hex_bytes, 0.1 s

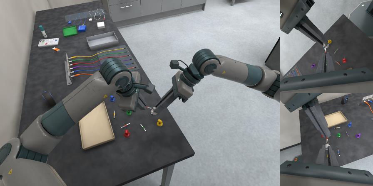R 47 557 431, -60 79 -13, 7 21 97, 13. L -14 536 430, 26 92 29, -19 34 -92, 5. Camera 682, -4 73 68, 100 5 0

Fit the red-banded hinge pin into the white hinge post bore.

7FB8057FD800800800FFF8067FC802800800800FFF
